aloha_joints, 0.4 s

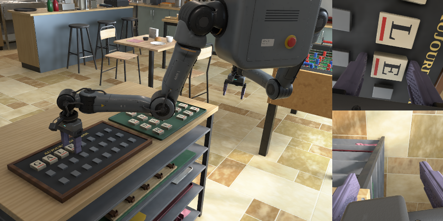R joints 11 1 -1 89 10 -96 32, 509 -265 59, 7 0 -100, -67 -74 -5, 94. L joints 4 11 68 84 9 -96 -132, 198 683 33, 1 0 -100, 81 59 1, 60. Torso joints 558. Base. Camera -928 718 688, 85 -33 -41, -34 -94 5
[0.070, 0.200, 1.186, 1.461, 0.159, -1.669, -2.297, 0.64, 0.187, 0.021, -0.009, 1.562, 0.177, -1.677, 0.566, 1.00, 0.558, 0.000, 0.000, 0.000]

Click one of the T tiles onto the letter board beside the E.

[0.069, 0.202, 1.182, 1.471, 0.159, -1.680, -2.294, 0.64, 0.186, 0.021, -0.009, 1.560, 0.177, -1.675, 0.566, 1.00, 0.559, 0.000, 0.000, 0.000]
